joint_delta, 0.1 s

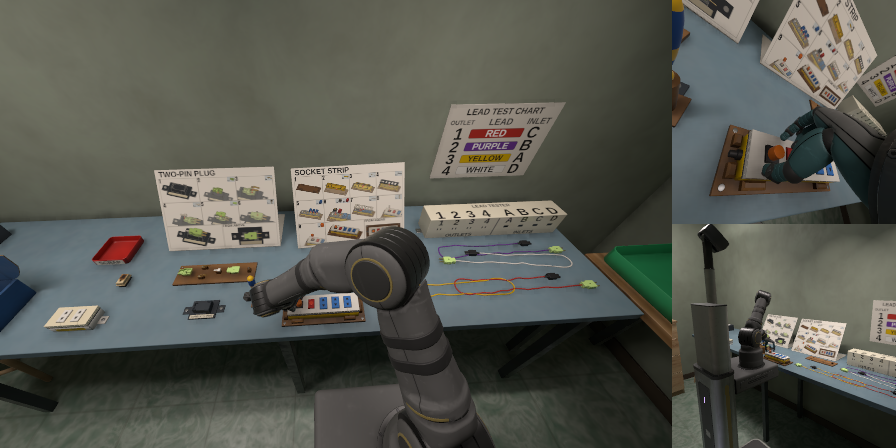R joints -18 35 33 112 106 -58 -50, 412 237 63, 0 0 -100, 86 -50 0, 26, tips 13 13 104, 13 66 105, 5 37 62. Torso joints 527. Base. Camera 22 154 725, 73 -5 -68, -7 -100 0

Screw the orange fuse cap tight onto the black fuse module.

R503492504501507498493501t500499500i500500499m500500500 B500500500
